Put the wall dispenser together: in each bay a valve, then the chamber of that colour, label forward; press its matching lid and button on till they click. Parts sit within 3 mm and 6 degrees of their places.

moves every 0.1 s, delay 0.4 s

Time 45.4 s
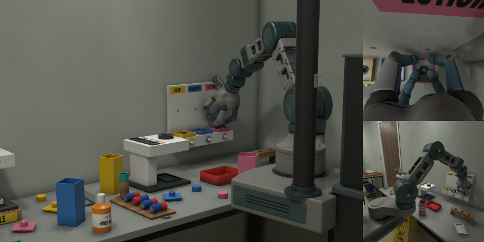C509 R533587797468582548593536501035t500472657i528500658m500526658r473500658e578505705

Rt500505500i495500500m500495500r505500500e504502500
Rt500505500i495500500m500495500r505500500
Rt500505500i495500500m500494500r506500500
Rt500505500i495500500m500494500r506500500
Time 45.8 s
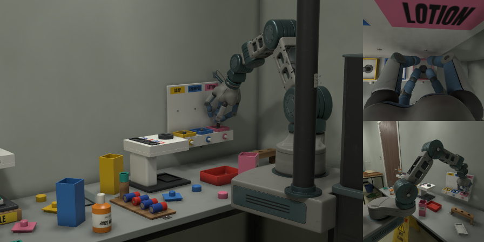C509 R534583796468582548593536501026t500477658i524500658m500521658r478500658e579503703

Rt500505500i495500500m500494500r506500500
Rt500505500i495500500m500494500r506500500
R500501500t500505500i495500500m500494500r506500500
R500502500t500506500i494500500m500494499r507500499
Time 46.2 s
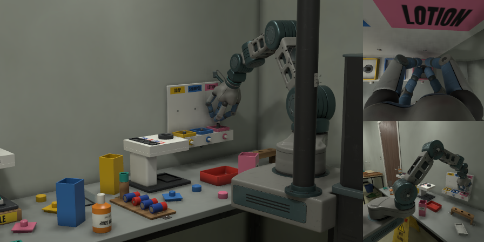C509 R534583796468582548593536501015t500482658i518500658m500516658r483500658e580504703

R500502500t500506500i494500500
R500502500t500506499i493500499r506500498
R500503500t500506497i492500496m500490496r510500495
R500505500t500507496r510500495
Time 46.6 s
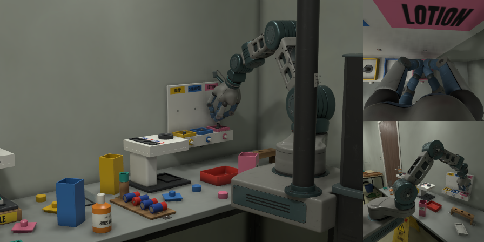C509 R534584796468582548593536501004t500488658i513500658m500511659r489500659e580504703

R500508500i492500496
R500512500i491500496m500490495r510500495
R500516499t500506497m500491495
R501519498i492500496m500492495r509500495
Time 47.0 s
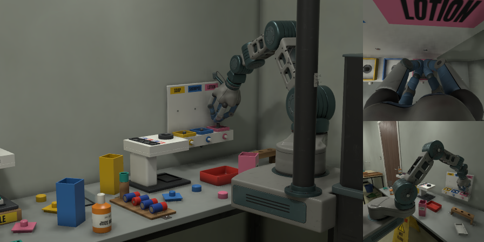C509 R534585796468582548593536501002t500490659i511500659m500510660r489500660e580504704

R502523498
R502523498
R502520497t500505497r508500496
R502519497m500494497
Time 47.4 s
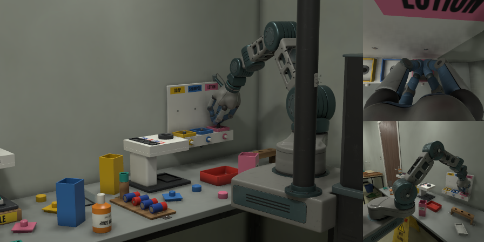C509 R533587797468581549593536502000t500490659i511500659m500509659r490500659e579505704

R502520497i493500496
Rr507500496
R503519497t500505497
Ri493500496m500495497
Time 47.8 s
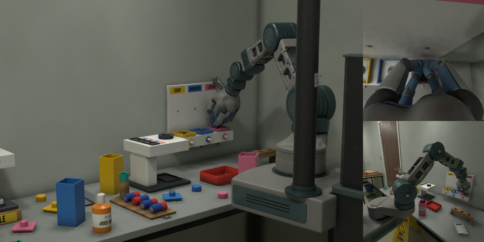C509 R533590797467580550593537502000t500490659i512500659m500509658r490500659e579506706

Rt500504497r506500496
R503517497
R503513496i494500497m500496498
R504506495t500504498m500496498r505500498
R506497493
R509489486r505500497
R511483479m500496498
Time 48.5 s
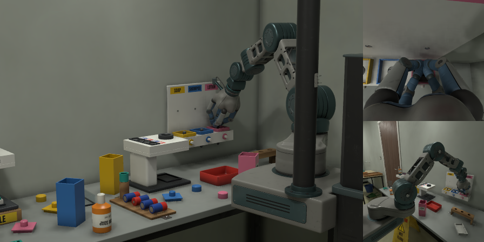C509 R533590797467580550593536502000t500489658i512500658m500509657r489500658e579506706

R512482468499498500500t500496500i503500499m500504500r497500499
R510488456498495499500t500472503i526500502m500529503r473500503
R511493449498493498500t500453501i546500500m500549501r452500501
R512494447497492498500t500462499i545500499m500547499r453500499
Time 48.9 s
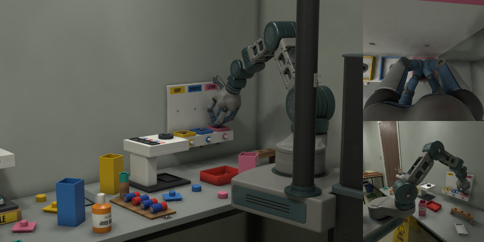C509 R535588795468582548593536501002t500489658i512500658m500510657r488500658e580504703

R512496446497491498500t500474497m500530497r470500497
R511497446497490498500t500489498i513500498m500513498r488500498
R511498446496489498500t500495499i504500499m500503499r497500499
R511499446496489499500e523495465
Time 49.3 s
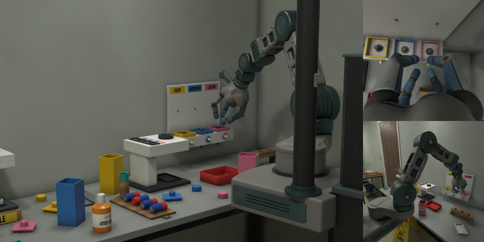C509 R540582778467583545594535506051t500463660i533500660m500534660r466500661e587495690

R512500447497490499500i499500500r501500500e523496465
R512500446497490499500t500501500m500499500r501500500e522497464
R511501446496489499500
R512502446496489499500
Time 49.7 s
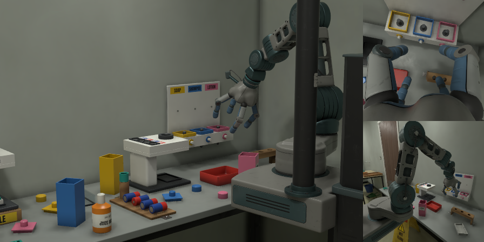C509 R545581755463585537593532518105t500438657i562500658m500563658r437500658e596490674

R513504447497489499500
R513506447497489500500m500499500r502500500e523500469
R512508448497490500500e524500471
R514511448498492500500e521500471
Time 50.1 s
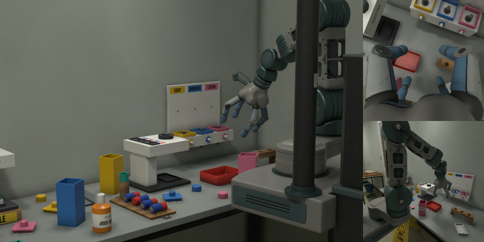C509 R550581732460587529590532530104t500439657i561500658m500562658r438500658e606489658

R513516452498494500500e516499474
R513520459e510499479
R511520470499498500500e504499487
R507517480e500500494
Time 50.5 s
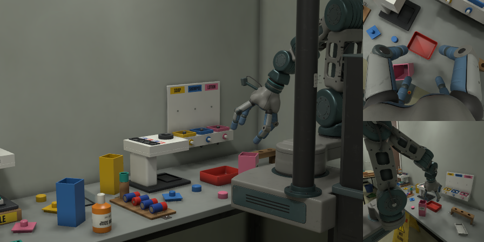C509 R556583710457588520585532542103t500439657i561500658m500561658r439500658e615489644

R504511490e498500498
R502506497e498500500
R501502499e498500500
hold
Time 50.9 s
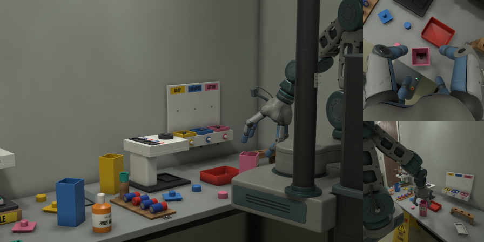C509 R561590694456588516583533546103t500439657i561500658m500561658r440500658e620489635

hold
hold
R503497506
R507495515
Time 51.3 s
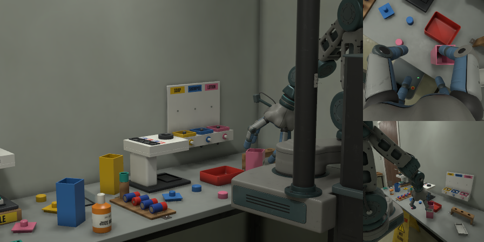C509 R563594690456588516582533547103t500439657i561500658m500561658r440500658e620489634

R514495529500498500500
R518497538499495500500
R517501534499495500500
R512505524500496500500
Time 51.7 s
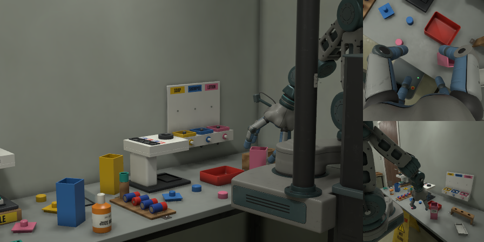C509 R563593690456588516582533547103t500439657i561500658m500561658r440500658e619489634

R506505512
R503503506
hold
hold
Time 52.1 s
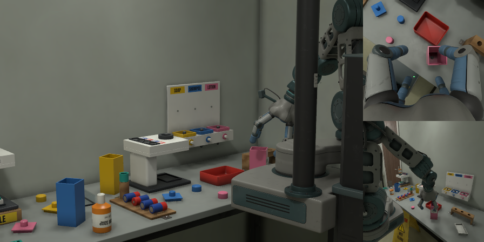C509 R569592702455588513580534550103t500439657i561500658m500561658r440500658e618490644

hold
R500502503e501503501
R500506506
R502512509
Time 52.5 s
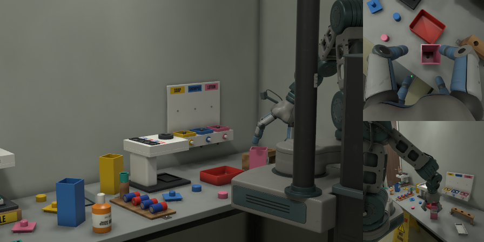C509 R571594707455588512579533552103t500439657i561500658m500561658r440500658e618490649

R503517512
R503518510
R503517505
R503515502
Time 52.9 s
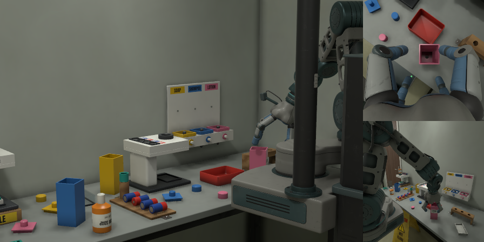C509 R571595709455588512579533552103t500439657i561500658m500561658r440500658e618492650

R502513501t500506500i495500500m500494500r505500500
R501508500t500512500i489500500m500488500r511500500
R501504500t500512500i489500500m500488500r511500500
Rt500512500i488500499m500488499r512500499
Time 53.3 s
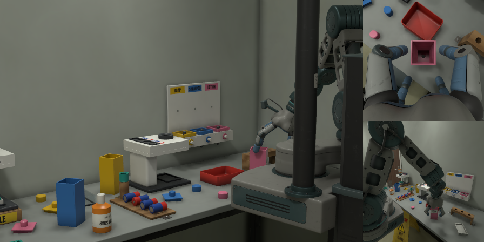C509 R573603712455588512579533552103t500439657i561500658m500561658r440500658e617494658

R500501499t500504500i497500499m500488499r513500499
Rt500504499i491500498m500493498r507500498
Rt500509498i481500496m500488497r512500497
Rt500515496i473500493m500483494r517500494
